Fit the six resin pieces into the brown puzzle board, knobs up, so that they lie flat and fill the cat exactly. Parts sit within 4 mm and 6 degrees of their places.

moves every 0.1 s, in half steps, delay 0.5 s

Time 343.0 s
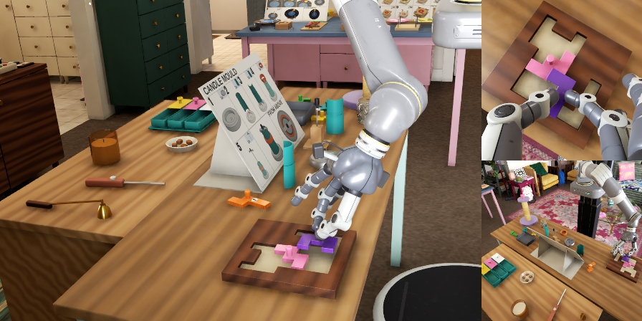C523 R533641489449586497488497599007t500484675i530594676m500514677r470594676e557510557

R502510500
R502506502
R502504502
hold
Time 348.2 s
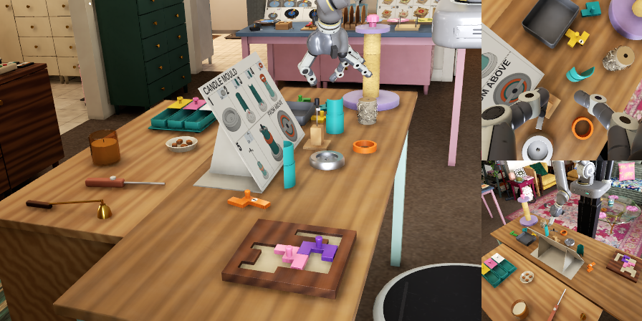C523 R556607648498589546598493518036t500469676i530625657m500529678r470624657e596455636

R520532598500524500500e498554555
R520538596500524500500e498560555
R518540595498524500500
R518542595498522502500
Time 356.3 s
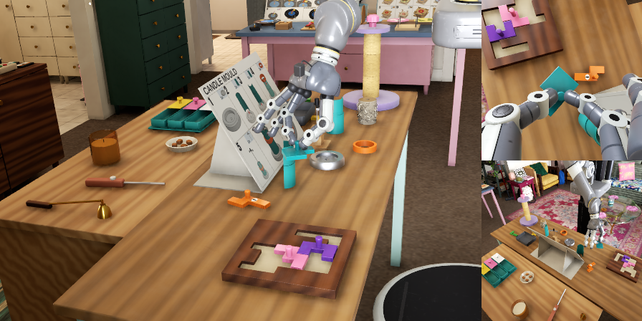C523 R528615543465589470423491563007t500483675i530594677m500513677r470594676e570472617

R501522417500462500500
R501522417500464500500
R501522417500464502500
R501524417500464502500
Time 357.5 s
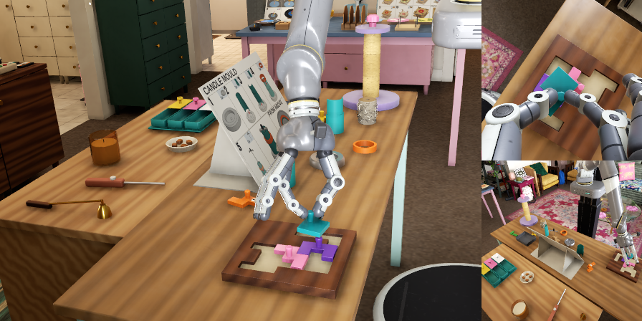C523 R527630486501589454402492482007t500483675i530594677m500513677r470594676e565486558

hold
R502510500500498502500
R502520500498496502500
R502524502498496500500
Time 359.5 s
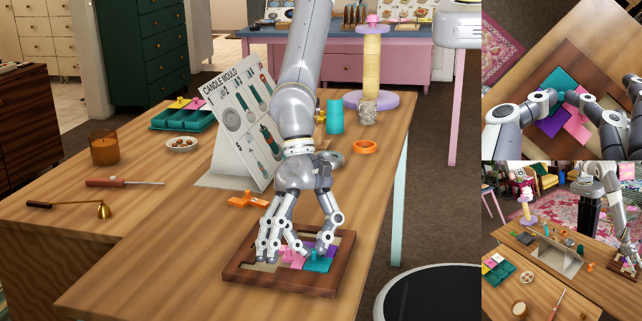C523 R527645479507588454406490468007t500483675i530594677m500513677r470594676e561502553

Rt500497500m500503500
Rt500497500
Ri500502499m500503500r500502499
Rt500497500
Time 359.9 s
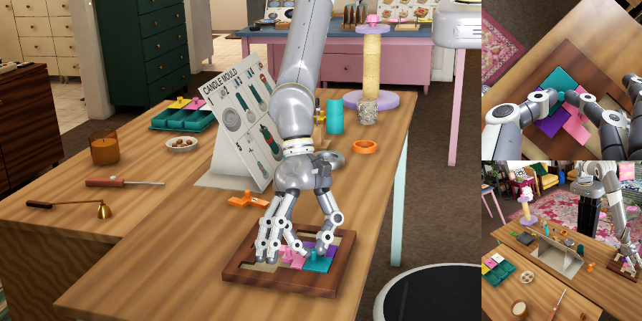C523 R527645479507588454406491468009t500482675i530594677m500514677r470594676e561502553

R502498500t500495500i500505497m500504500r500505498
R502480502t500493500i500516491m500505500r500514493
R505460508500502500500t500494501i500520488m500505501r500517491
R510448535500510500500t500494501i500519488m500507501r500516490
R513446565500516500500i500513491m500506500r500515489
R515452587500520500500i500509493r500512491
R518464597500522500500m500502500
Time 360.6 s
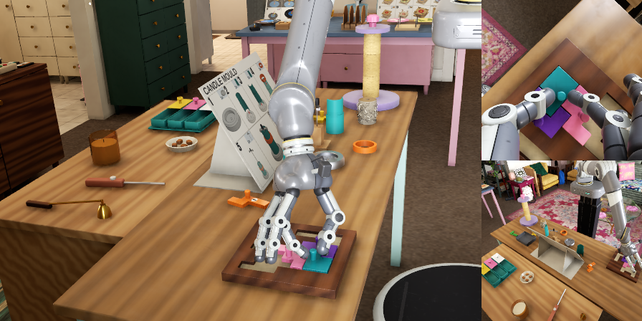C523 R527645479507588454406491468018t500477675i530597675m500519678r470596675e561502553

R521472600500524498500i500502498r500504497
R519476601500524498500i500502498
R519478603502524500500i500503497
R521480602502524498500r500501499
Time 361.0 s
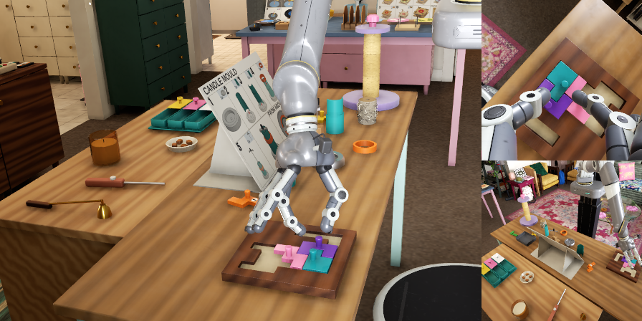C523 R528634487503588453404490475032t500471676i530619662m500526678r470616664e562490561

R521480600500524498500
R521480600500524500500
R521478602500526500500
R521478602500526498500
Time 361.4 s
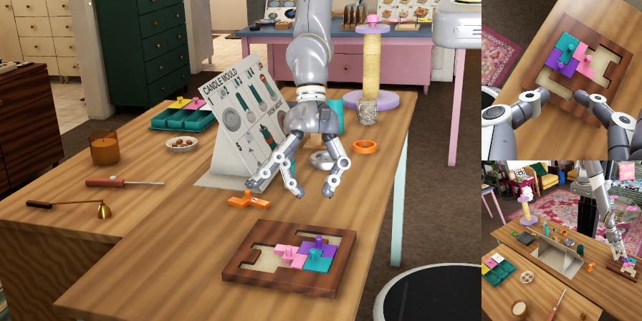C523 R531626509494588453401490493035t500470676i530622660m500528678r470624658e562479584

R521480600500524498500
R521480600500524500500e553484583
R521480600500524500500e558482576
R521480600500524498500e563478564
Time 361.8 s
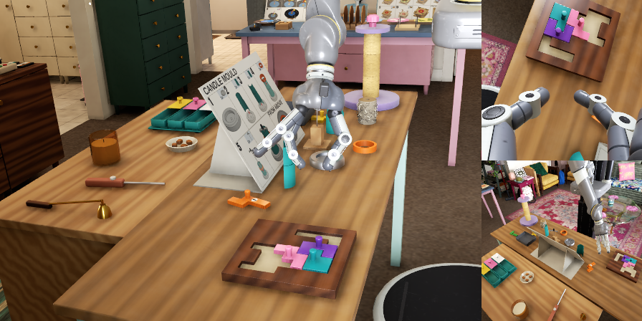C523 R535621532486589456401490512035t500470676i530622659m500528678r470623658e566475610

R521480600500526498500
R519482601500526500500
R519484603500526500500
R519484603500526500500
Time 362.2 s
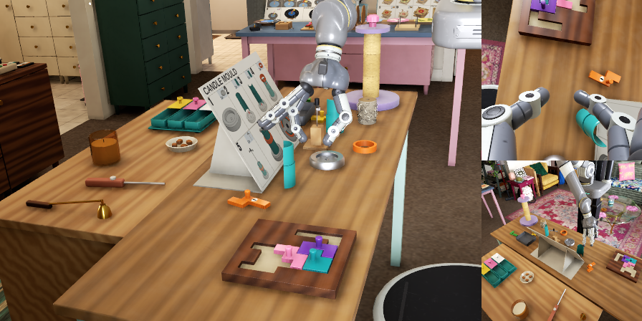C523 R539615555477589460406490531035t500470676i530622659m500528678r470623658e578471632

R517486601500528500500
R515490601500528500500
R513492603502528500500
R513494605502528500500
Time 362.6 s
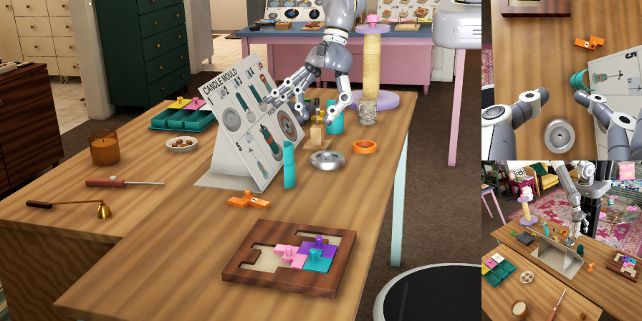C523 R542610578470589465414490549035t500470676i530622659m500528678r470623658e595466648

R513494603500528500500
R513496603500530500500
R513500603500530500500
R513502603500528500500
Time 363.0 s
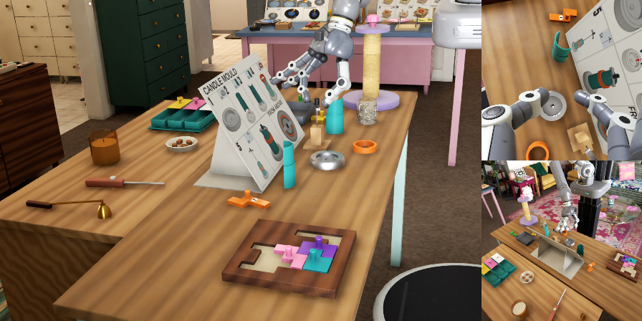C523 R545607602463588471426491566035t500470676i530622659m500528678r470623658e613462656

R515506603500528500500
R515510603502530500500
R517514601502530500500
R521520600500528500500
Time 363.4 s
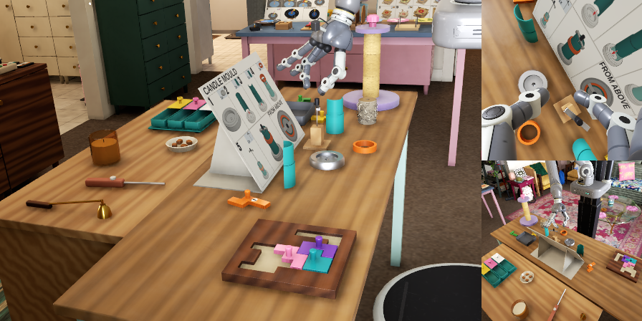C523 R547605622459589479440490579035t500470676i530622659m500528678r470623658e627459659

R525526600500526502500
R526532598502526502500
R528538594502526502500
R530546589500524502500
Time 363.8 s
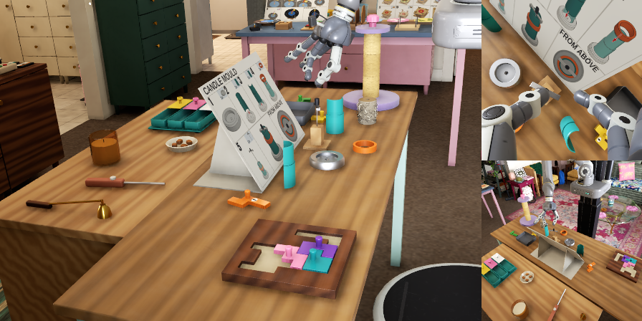C523 R550606649455589490462491592035t500470676i530622659m500528678r470623658e635459661

R531554583500522500500
R530562577502522500500e503568544
R523568562502518502500
R519572546502514502500
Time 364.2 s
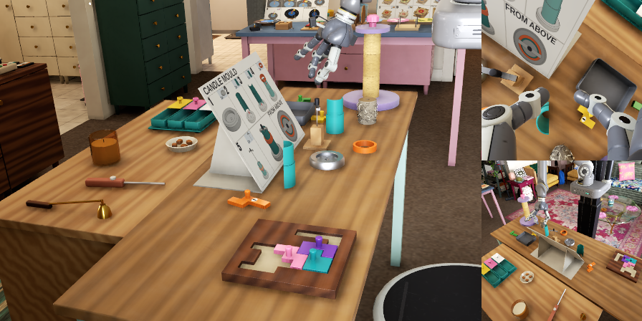C523 R554611672453588500482491598035t500470676i530622659m500528678r470623658e641465667

R511560525
R505542508502504500500
R502522500
hold
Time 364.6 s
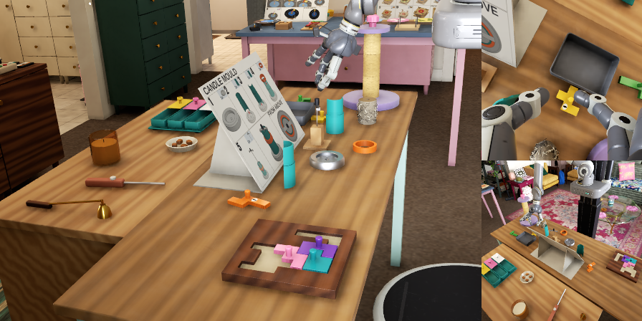C523 R560623692454588508499491600035t500470676i530622659m500528678r470623658e647477676

hold
hold
hold
R504516498t500504500i500503498m500496500
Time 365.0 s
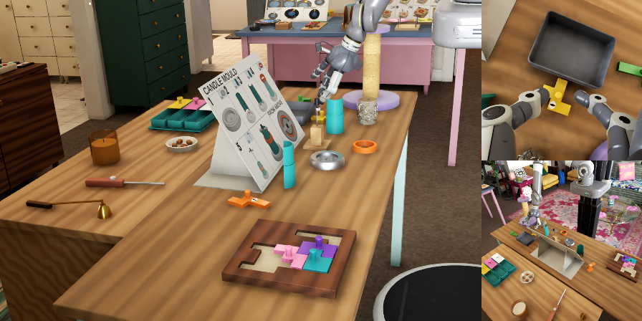C523 R562636699454588511506491599035t500470676i530622659m500528678r470623658e651492683

R504532498500498500500t500503499i500502498m500495499r500501499
R504542498t500503500i500502498m500497500
R502544500t500505500m500495500r500502498
R504536500500500502500r500502498
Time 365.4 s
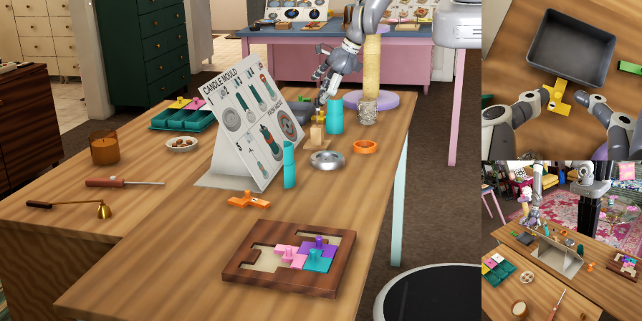C523 R562636699454588512506490599035t500470676i530622659m500528678r470623658e652493683

R504526498t500505500m500495500
R504514498t500505500m500495500
Rt500505500m500495500
Rt500505500m500495500
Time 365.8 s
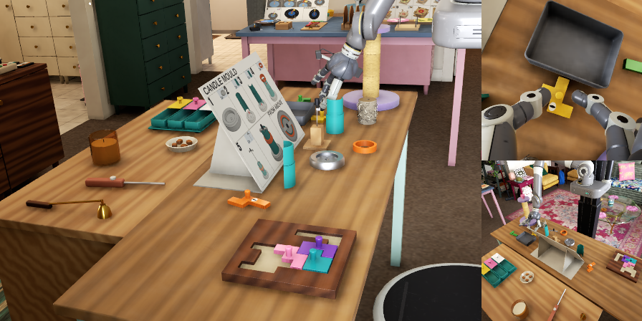C523 R562642699454588511505490599029t500472676i530624658m500525678r470623659e652498685

Rt500505500m500495500
Rt500505500m500495500
Rt500502499m500496498
Rt500506497i500495504m500489495r500499500
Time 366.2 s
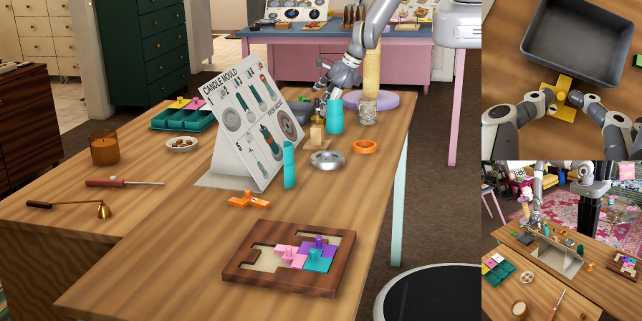C523 R562648699453588511505490599019t500478676i530624657m500519678r470622660e654505686

Rt500511495i500493506m500481491r500496503
R502498498t500513494i500493506m500480491r500493506
R502480498i500492506r500494504
R502458496i500492506r500495503
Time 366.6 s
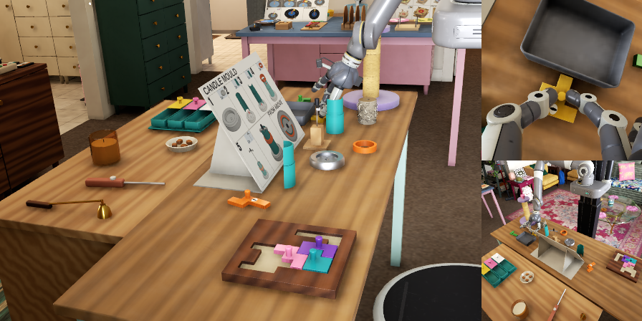C523 R562648699453588511506490599010t500482676i530624657m500515679r470622660e654505686

R498432484500496500500t500512495i500492506r500496503
R493416469500490498500i500492505r500492505
R489412453500486498500i500492505r500493504
R486416439498482498500i500493504r500497502
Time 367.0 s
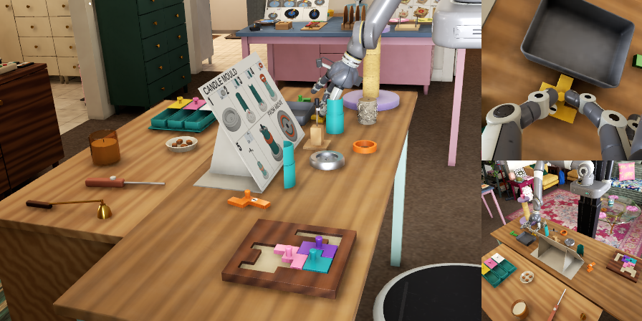C523 R562647699453588511506490599007t500483675i530618663m500514677r470614666e654505686

R482422429498480498500i500493504r500497501
R480428424500478500500
R479436418500476500500
R481444412498476498500i500497501r500496502
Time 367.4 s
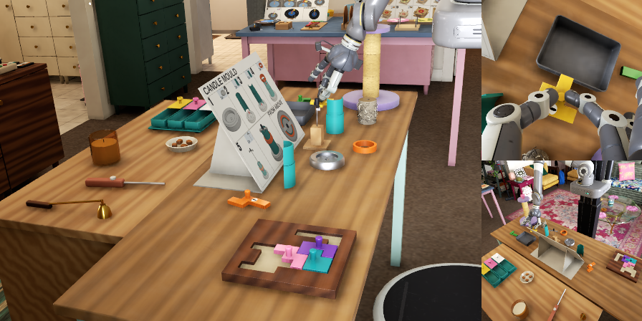C523 R561631694453588509501490599007t500483675i530607670m500514677r470606671e651490682

R478454406498476498500r500495503
R478464402498476500500i500497501r500495502
R479474398498476500500i500497501
R479482398500478500500
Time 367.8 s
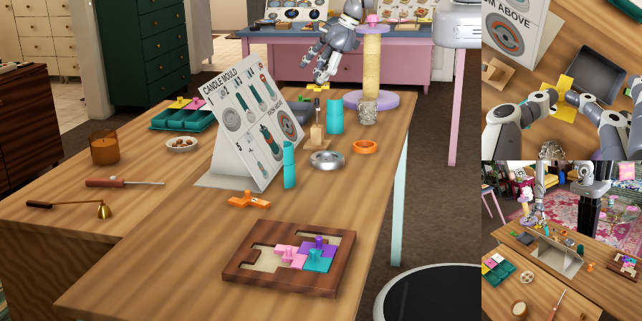C523 R557615680453588503487490599007t500483675i530601674m500514677r470602673e645470671

R477488396500478500500r500499500
R479494394498478500500
R481498395498480500500
R481502395500480500500
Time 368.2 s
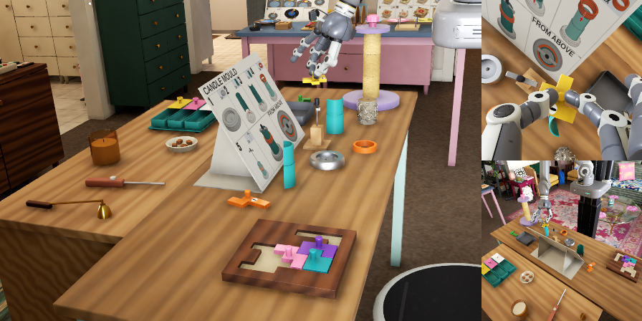C523 R551603657454589493467490594007t500483675i530597675m500514677r470596676e638458660

R481506393500480500500
R481508393498478500500e427520490
R481510395498480500500e424522488
R479510396498480502500
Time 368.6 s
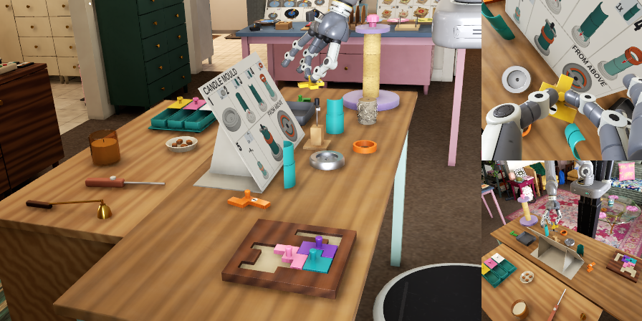C523 R546601634456589486452490587007t500483675i530595676m500514677r470595676e630454655

R479512394500480500500
R477512394500480500500
R477514396500480500500
R479518398500480500500
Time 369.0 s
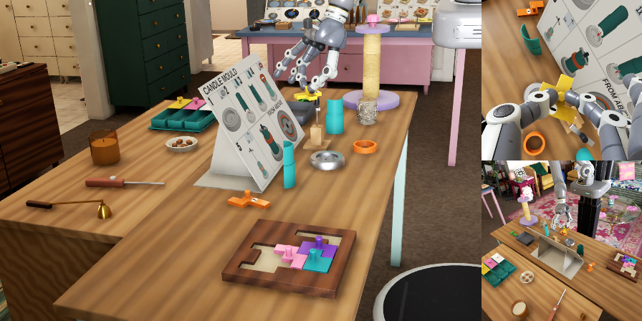C523 R541602610459589479439491579007t500483675i530595676m500514677r470595676e618456653

R475520398500480502500
R475524398500480500500e419530440
R475524398500480500500e422530430
R475526400498480500500e429526419
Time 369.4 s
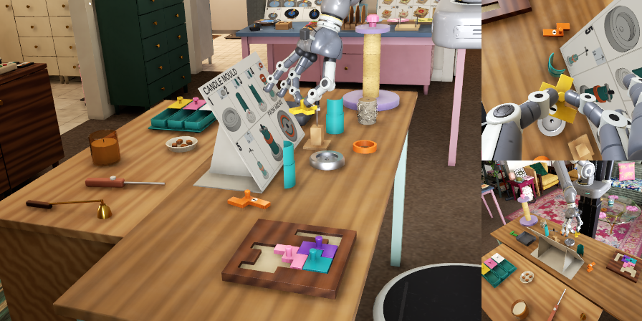C523 R535604587463589473428491568007t500483675i530595676m500514677r470595676e602460647

R473528400498480500500e434524410
R473528400500480502500
R474528402500482502500
R474530402500482502500
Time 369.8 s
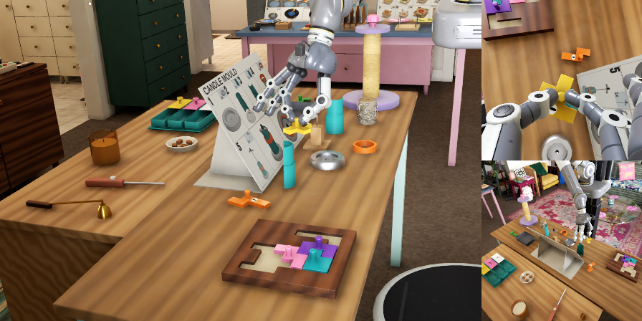C523 R529609564468589468418491556007t500483675i530595676m500514677r470595676e585465636

R474528404500480500500
R474528406500480500500
R472526404498482502500
R472530402498482502500
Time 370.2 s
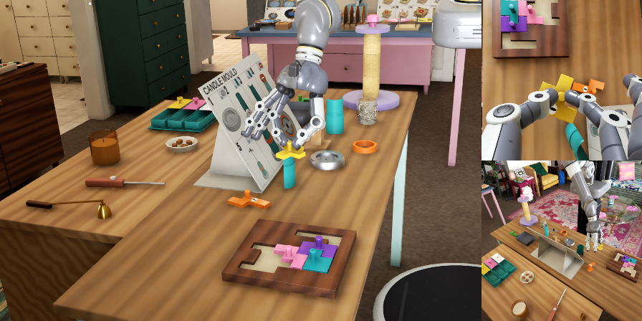C523 R522615541473589462410491542007t500483675i530595676m500514677r470595676e571470618

R470532405500480502500
R472534402500480502500
R474536410500482502500e498566402
R478540422500486502500e498570420
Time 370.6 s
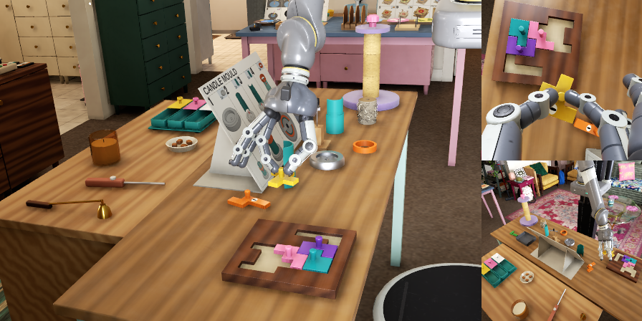C523 R516621522479589459405492530007t500483675i530595676m500514677r470595676e564474592

R484538443498490502500e493564452
R493532471498494502500e488552479
R499520490e489534495
Re490520505
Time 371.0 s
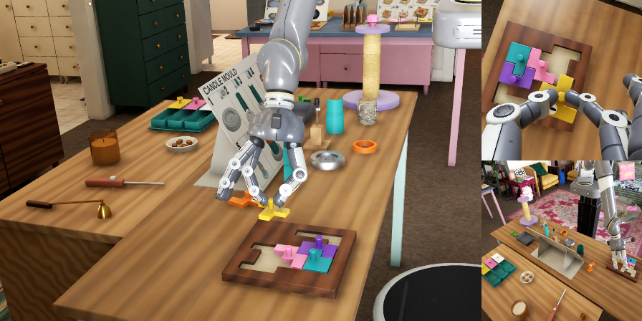C523 R509628500486588455402491515007t500483675i530595676m500514677r470595676e563483566

hold
hold
hold
hold
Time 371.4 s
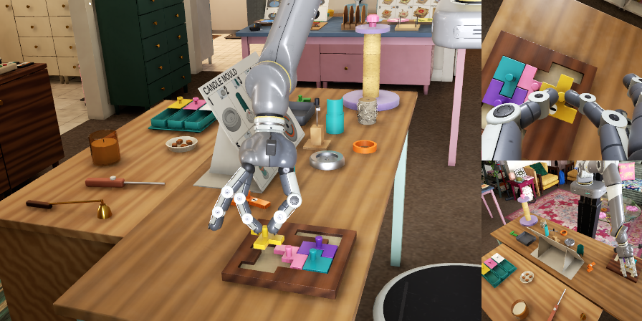C523 R505636487490588454401491506007t500483675i530595676m500514677r470595676e564494552

R502510502500498500500
R502520502500496500500
R502524500
R502520500498498500500
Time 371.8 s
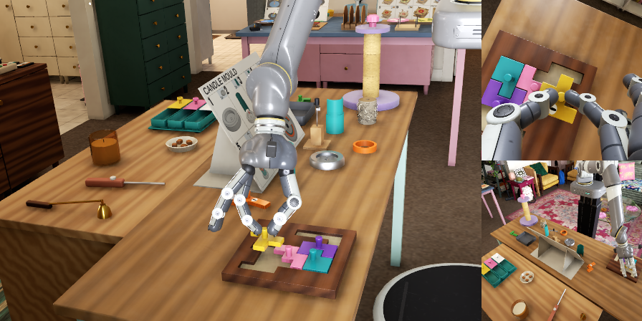C523 R505636487489588454401491506007t500483675i530595676m500514677r470595676e563495553

R504514502
R502510502
R500506500
R502508500
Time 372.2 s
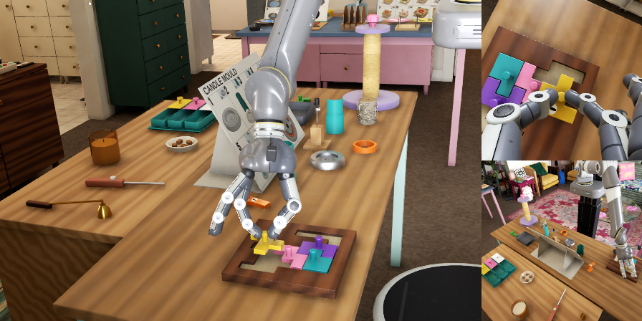C523 R505639487490588454401491504007t500483675i530595676m500514677r470595676e562497553

R502510500
R502512502
R504510502
R504508500
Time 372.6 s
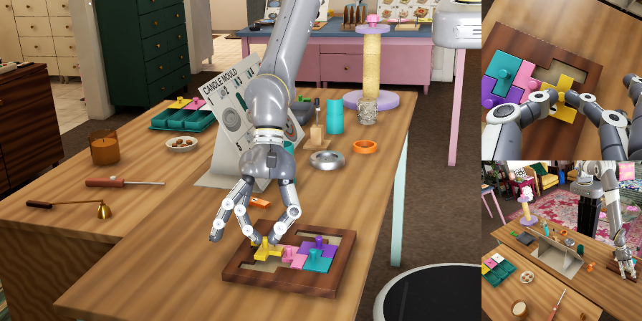C523 R505642487490588453400491504007t500483675i530595676m500514677r470595676e561500554

R502504500
hold
hold
Rt500509496m500486494
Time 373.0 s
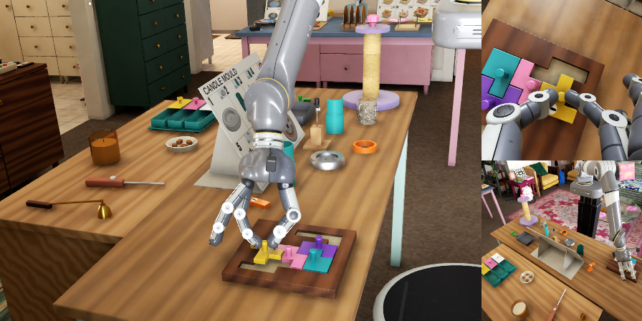C523 R505644487490588453400491504007t500483675i530595676m500514677r470595676e560502554

Rt500503499m500495498
Rt500499500m500501500
Rt500498500m500502500
Rt500497500m500503500
Rt500496500m500503500
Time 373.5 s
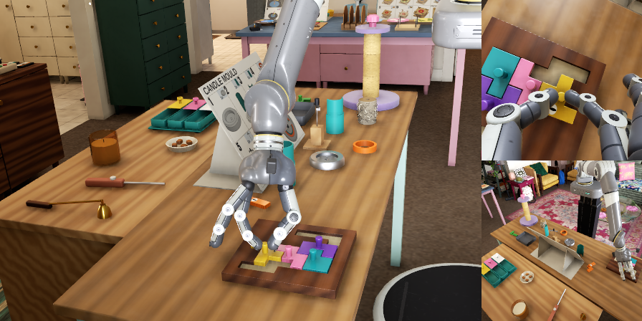C523 R505645487490588453400491504007t500483675i530595676m500514677r470595676e560503554

Rt500497500
Ri500513493m500503500r500513493
R502498500t500496500i500517491m500505500r500520489
R504482502t500496500i500517490m500505500r500518490
R507462507t500496500i500515489m500504500r500514491
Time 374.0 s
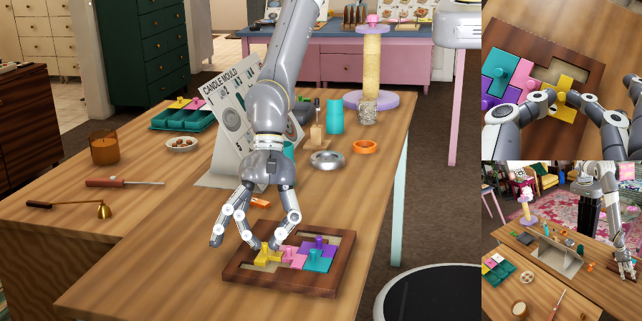C523 R505645487490588453400491504013t500481675i530595676m500516678r470595676e560503554

R513444529500504500500t500494500i500513490m500506500r500511491
R522436552502508500500r500509493
R530442573502510500500t500496500i500506496m500504500
R537456587500512500500r500503498
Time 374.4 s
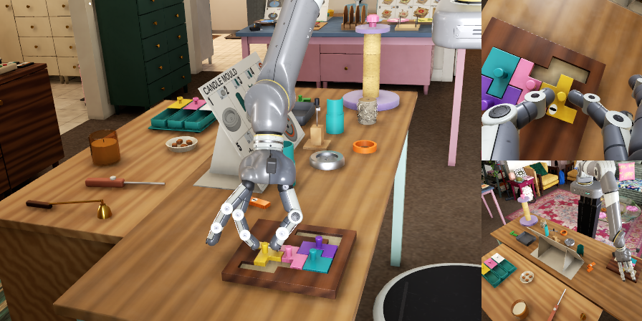C523 R505645487490588453400491504020t500477675i530605671m500520678r470606670e560503554

R540466592500514498500i500501499
R538470595500514498500
R540474592500514498500
R542476594502514498500
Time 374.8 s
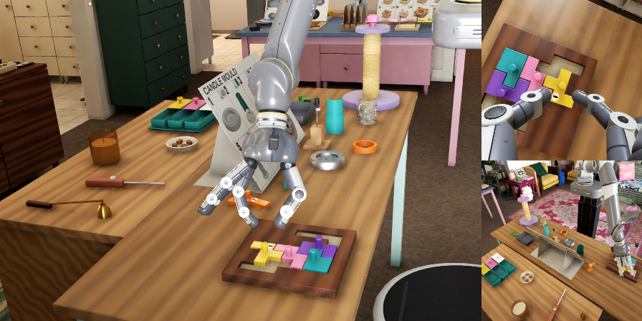C523 R507633494488588454401490507032t500472676i530622659m500527678r470622659e562490559

R540476596502514498500
R542478594500514498500
R542478594500514498500
R542480596500514498500
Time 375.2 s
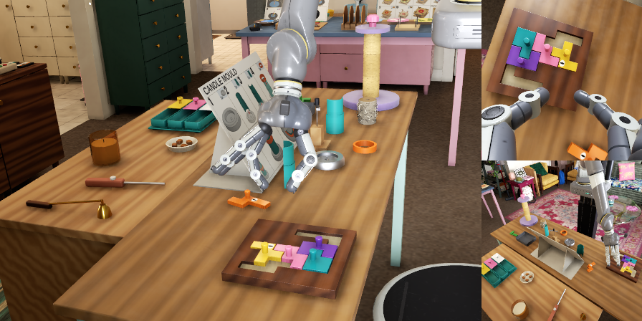C523 R514624514483588456402490517035t500470676i530624657m500528678r470624657e563478582

R540480594500516498500
R540482596500516498500
R540482596500514498500
R538484597500516498500
